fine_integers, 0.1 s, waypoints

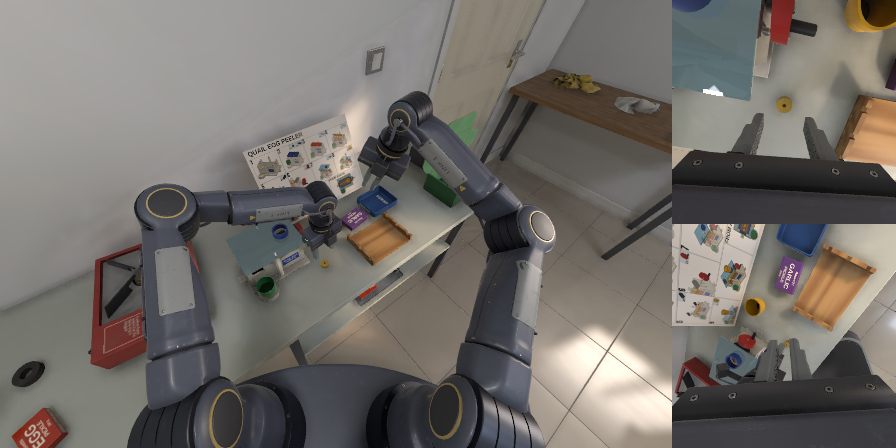R 581 -90 1094, 17 24 -95, -35 -89 -29, 13. L 504 40 889, 0 0 -100, 68 -74 0, 49. Base. Camera 51 0 1557, 64 0 -77, 0 -100 0
58144,-8999,109356,-28039,5520,-1813,1345,50388,3953,88870,-29259,-11369,-9,4932,0,0,0

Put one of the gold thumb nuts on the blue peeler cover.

58151,-8990,109349,-28046,5521,-1812,1345,50381,3945,88294,-29258,-11369,-18,4932,0,5,7
